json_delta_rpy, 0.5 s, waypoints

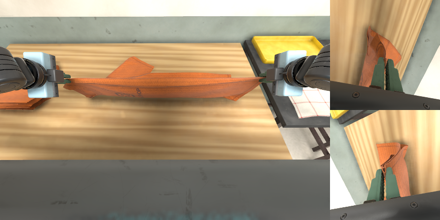R 500 -323 210, 64 0 -77, -77 -1 -64, 6. L 497 321 210, 64 1 -76, 76 0 64, 5. Base. Head 0 57. Camera 143 0 572, 54 0 -84, 0 -100 0

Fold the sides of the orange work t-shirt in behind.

{"right": {"position": {"x": -60.6, "y": 0.2, "z": -61.3}, "rotation": {"roll": 0.2, "pitch": -3.1, "yaw": 0.3}, "grip": 0.07}, "left": {"position": {"x": -59.8, "y": -0.7, "z": -62.2}, "rotation": {"roll": 0.2, "pitch": -3.0, "yaw": 0.0}, "grip": 0.06}, "base": {"forward": -0.2, "left": 0.0, "turn_left": 0.0}}
